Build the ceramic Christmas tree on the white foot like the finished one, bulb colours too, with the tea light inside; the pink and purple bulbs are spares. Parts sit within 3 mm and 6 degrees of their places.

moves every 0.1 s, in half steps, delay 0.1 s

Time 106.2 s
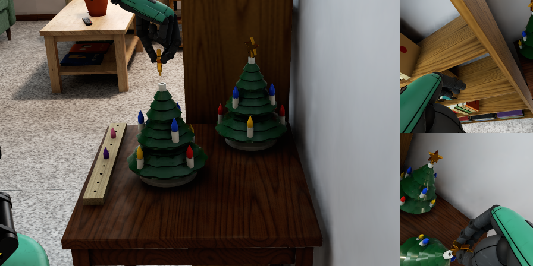C526 R479591526502600499600499503004t514536624i523555625m506555625r490543556l478542551e387551472 L446574613500600500408500461096t515512623i521394624m504394625r487393622l472396602e379546675

R504510497
R504510497
R501510496
R502508498
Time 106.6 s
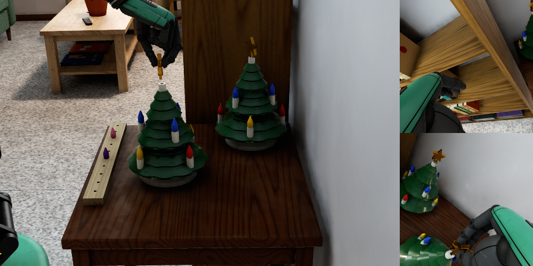C526 R480593526502600499600499505004t514536624i523555625m506555625r490543556l478542551e387550472 L446574613500600500408500461096t515512623i521394624m504394625r487393622l472396602e379546675

R500508500
R498508500
R498506500
hold
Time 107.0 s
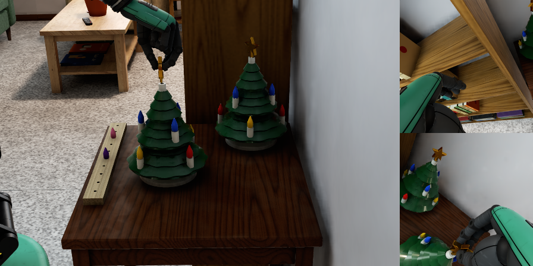C526 R480594525501600499600499504004t514536624i523555625m506555625r490543556l478542551e387550472 L446574613500600500408500461096t515512623i521394624m504394625r487393622l472396602e379546675

hold
hold
R498506500
R498508500
hold
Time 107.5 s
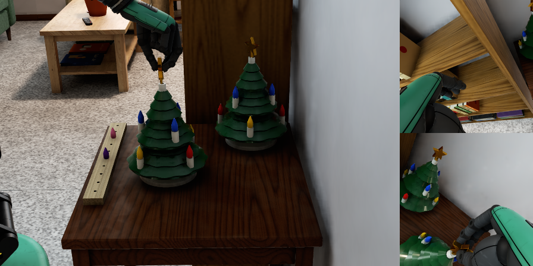C526 R480595525502600499600498504003t514536624i523555625m506555625r490543556l478542551e387550472 L446574613500600500408500461096t515512623i521394624m504394625r487393622l472396602e379546675

hold
hold
R500506500t500506498i500497499m500497499
Rt500501500i500500501m500500501
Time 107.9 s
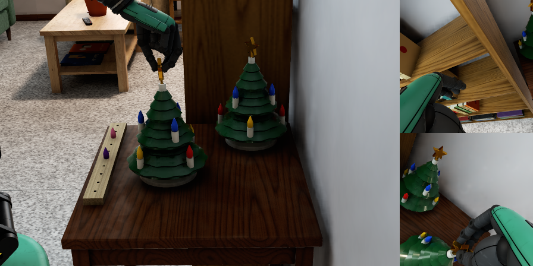C526 R480595525502600499600498504004t514536624i523555625m506555625r490543556l478542551e386550472 L446574613500600500408500461096t515512623i521394624m504394625r487393622l472396602e379546675

Rt500499500i500501500m500501500
R498500500t500498500i499502500m500502500
R498490500i500503499m500502499
R498478500t500498500i500503500m500503500
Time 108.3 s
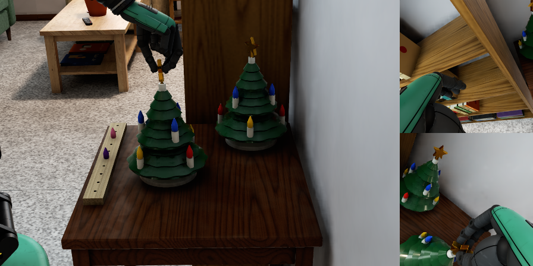C526 R480595525501600499600499504008t514534625i523556626m506557626r490543556l478542551e387550472 L446574613500600500408500461096t515512623i521394624m504394625r487393622l472396602e379546675

R498464500t500493500i500509500m500509500r500499504l500499503
R492458501t501488500i500514500m500514500
R469464508t501484500i500516500m500517500r500498507l501498506
R443476514t501482500i500518500m500518500
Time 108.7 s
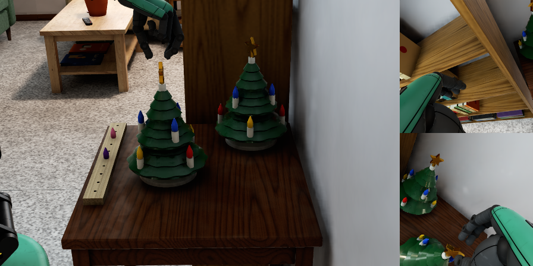C526 R479587526502600499600498504027t515526625i523567626m506568625r490542559l478541553e387550472 L446574613500600500408500461096t515512623i521394624m504394625r487393622l472396602e379546675

R420482521t500481500i500518500m500518500r500500504l500500503
R406488523t500481500i500519500m500518500r500500502l500500502
R410492522m500513500r500500502l500500502
R424494518
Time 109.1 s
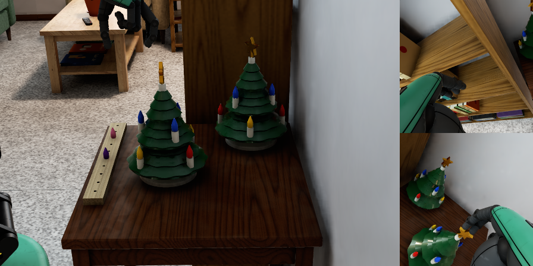C526 R461583530502600498600498504072t515503625i523590626m506590626r490541564l478540558e375538471 L446574613500600500408500461096t515512623i521394624m504394625r487393622l472396602e379546675

R445498514r500500502
R465500509
R483502506
R494502503
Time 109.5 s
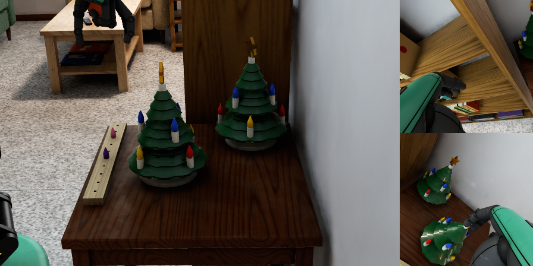C526 R451582533502600499600498504080t515499625i523594626m506594626r490541566l478540559e365533471 L446574613500600500408500461096t515512623i521394624m504394625r487393622l472396602e379546675

hold
hold
hold
hold
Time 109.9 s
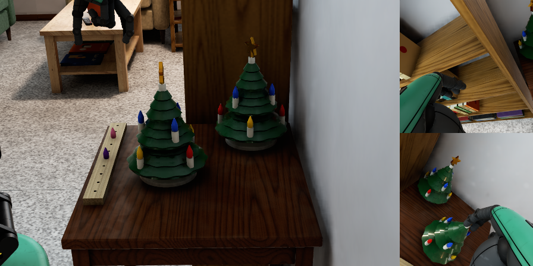C526 R451582533502600499600498504080t515499625i523594626m506594626r490541566l478540559e365533471 L446574613500600500408500461096t515512623i521394624m504394625r487393622l472396602e379546675

hold
hold
hold
hold
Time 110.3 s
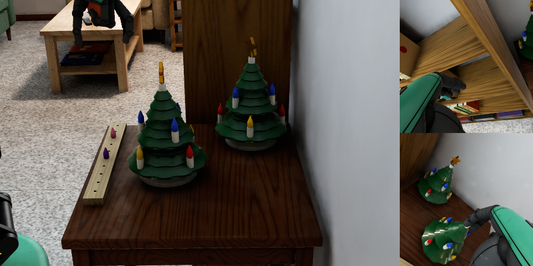C526 R451582533502600499600498504080t515499625i523594626m506594626r490541566l478540559e365533471 L446574613500600500408500461096t515512623i521394624m504394625r487393622l472396602e379546675

done
